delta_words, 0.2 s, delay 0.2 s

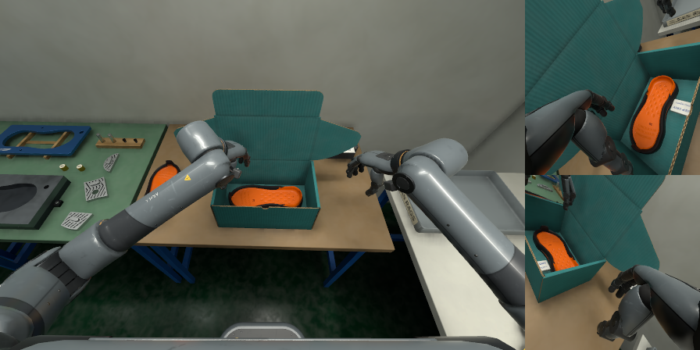R 284 519 382, -1 100 0, -40 -1 92, 56, tips 17 11 124, 27 83 125, 6 83 125, -16 84 121. L -84 516 413, -11 99 0, -49 -5 -87, 92, tips 17 7 123, 28 -100 125, 6 -101 124, -17 -101 122. Base. Head 0 52. Camera 710, 0 79 62, 100 0 0

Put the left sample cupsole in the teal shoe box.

R right 0 open 1t500500500i500500500m500499500r500500500 L left 80 down 1 near 3 tipaway 1 cw 17 tipright 1 open 1t500500500i500500500m500500500r500500500 B500500500
